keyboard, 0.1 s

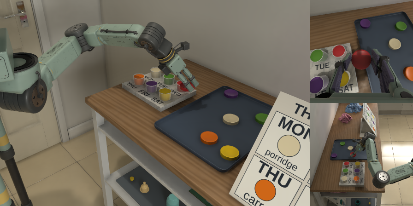R 122 517 957, 53 80 28, 48 -1 -88, 55. Base. Camera 629, 0 54 84, 100 0 0

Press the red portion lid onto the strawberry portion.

> a1 f2 w24 q2 x12
